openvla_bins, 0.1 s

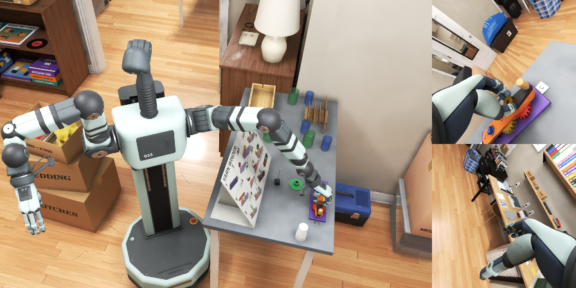R -532 219 1150, -1 71 71, 33 67 -66, 81, tips 13 -10 103, 18 89 104, 3 90 105, -11 90 102. L 444 249 1615, -1 70 72, -97 -18 16, 17, tips 14 -26 104, 19 -55 105, 5 -57 105, -8 -34 50. Base. Camera 1382, 1 -71 -71

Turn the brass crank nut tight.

128 128 128 128 128 128 255 128 128 128 128 128 128 128 128 128 128 128 128 128 128 128 128 157 157 10 128 128 128 128 128 128 128 128 128 128 128 127 128 128 128
